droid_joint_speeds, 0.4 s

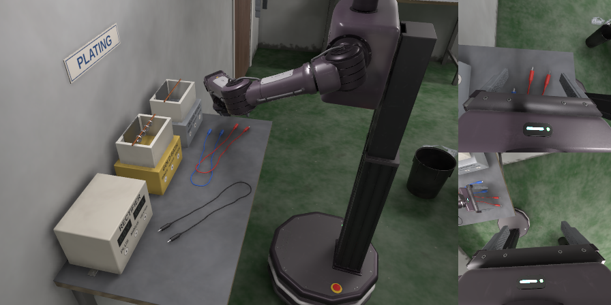R joints -18 140 21 93 -82 46 114, 462 -392 446, 0 0 -100, 0 -100 0, 110. L joints 70 13 -95 69 -47 13 56, 495 -112 84, -10 -61 -79, -99 -1 13, 110. Torso joints 806. Base. Camera 80 1158 925, 26 -74 -62, -95 -32 -1

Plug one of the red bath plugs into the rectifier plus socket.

[0.00, -0.01, 0.00, 0.01, 0.01, -0.01, 0.01, 0.00, 0.13, -0.27, -0.23, -0.13, 0.03, -0.13, -0.07, 0.00, 0.004, 0.000, 0.000, 0.000]
